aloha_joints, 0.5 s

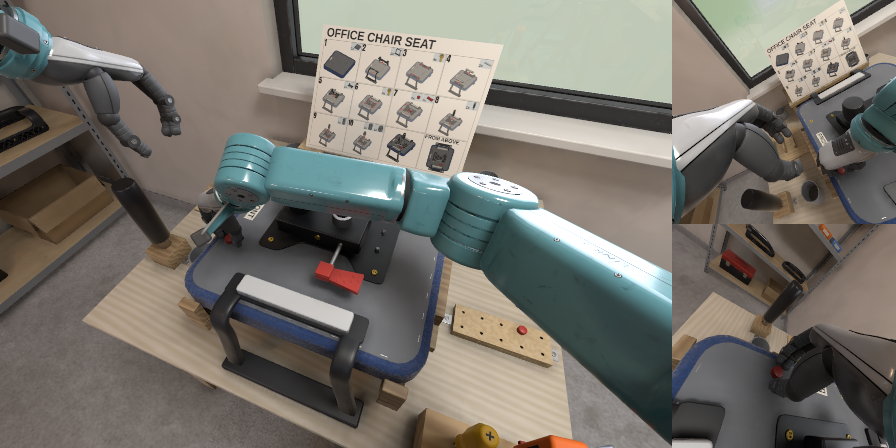R joints 79 -1 -78 79 46 -68 39, 517 134 230, 0 0 -100, 76 65 0, 25, tips 14 29 124, 24 68 125, 6 68 125. L joints 128 50 -110 97 106 -53 26, 552 189 420, -9 -20 -98, -92 39 0, 41, tips 15 -19 124, 23 -74 125, 6 -75 126. Torso joints 293. Base. Camera 151 -11 646, 66 -9 -75, -14 -99 0
[2.239, 0.875, -1.928, 1.690, 1.853, -0.922, 0.447, 0.42, 0.015, -0.019, 0.124, 0.023, -0.074, 0.125, 0.006, -0.075, 0.126, 1.371, -0.014, -1.358, 1.374, 0.811, -1.181, 0.672, 0.26, 0.014, 0.029, 0.124, 0.024, 0.068, 0.125, 0.006, 0.068, 0.125, 0.293, 0.000, 0.000, 0.000]

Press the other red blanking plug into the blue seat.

[2.242, 0.875, -1.928, 1.691, 1.854, -0.924, 0.448, 0.42, 0.015, -0.019, 0.124, 0.023, -0.074, 0.125, 0.006, -0.075, 0.126, 1.468, 0.041, -1.313, 1.506, 0.891, -1.299, 0.727, 0.29, 0.016, 0.025, 0.124, 0.023, 0.069, 0.125, 0.006, 0.067, 0.125, 0.292, 0.000, 0.000, 0.000]
